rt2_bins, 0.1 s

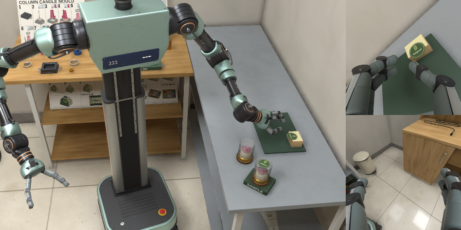R 393 -417 953, 80 34 -50, 41 -91 2, 126, tips 0 -75 146, 12 74 147, -12 74 147. L 322 639 938, 5 86 -51, 62 -43 -66, 20, tips 0 19 146, 12 -18 146, -12 -18 146. Base. Camera 1405 -295 2140, -71 26 -65, 34 94 1

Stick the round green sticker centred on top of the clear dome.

0 128 128 128 128 128 128 0 128 128 128 128 128 128 128 128 128 128 131 114 128 128 128 214 128 128 128 128 128 128 128 128 128 128 128 128
